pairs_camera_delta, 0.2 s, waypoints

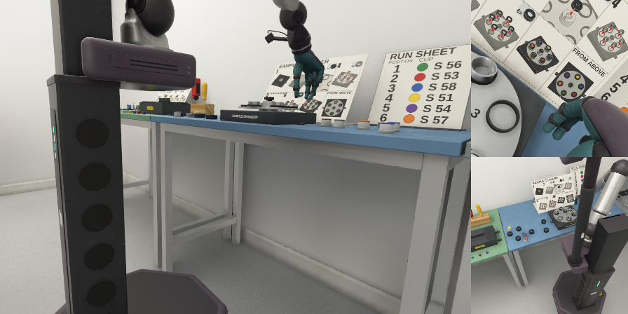R 221 -204 878, -4 98 18, 70 -9 70, 58, tips 15 10 124, 23 83 126, 6 83 125, -10 40 63, -22 40 56. Base. Camera 861, 3 -98 -17

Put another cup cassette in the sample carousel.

position x=+77 y=+13 z=-13 rotation rx=-0.3 ry=+3.5 rz=+0.1 grip=-1 thumb thumb_x=+0 thumb_y=+0 thumb_z=+0 index index_x=+0 index_y=+0 index_z=+0 middle middle_x=+0 middle_y=+0 middle_z=+0 ring ring_x=+0 ring_y=+0 ring_z=+2 little little_x=+0 little_y=+0 little_z=+2 | base forward=+0 left=+0 turn_left=+0.0
